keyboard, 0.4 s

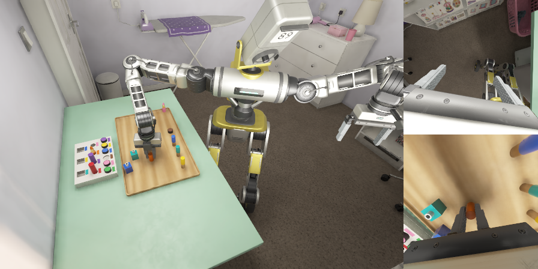R -214 745 677, 0 100 0, 100 0 9, 20. L 544 484 532, 0 100 0, -99 0 15, 110. Base. Camera 781, 2 67 74, 100 -3 0

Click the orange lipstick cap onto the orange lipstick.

R> a12 r40 s1 x20
